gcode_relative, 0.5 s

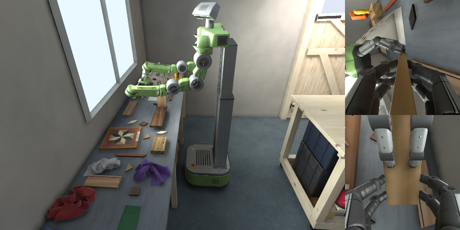R 611 13 974, 22 52 -83, 97 -6 21, 58, tips 19 -36 146, 18 37 146, -18 37 146, -18 -37 146. L 610 64 997, 5 -85 -52, 22 52 -83, 7, tips 18 11 145, 18 -12 145, -18 -12 146, -18 11 146. Base. Camera 122 1608 1729, 12 -85 -51, -99 -11 -5

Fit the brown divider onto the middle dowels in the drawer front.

T1 G91 G1 X-0.2 Y0.2 Z-0.7 A0.0 B0.0 C0.0 S87.3
T1 M100 (thumb) 0.3 -58.2 16.6
T1 M100 (index) 0.0 72.7 28.9
T1 M100 (middle) 0.0 72.6 28.8
T1 M100 (ring) 0.0 -72.1 26.7
T2 G91 G1 X0.0 Y0.0 Z0.0 A0.0 B0.0 C0.0 S0.0
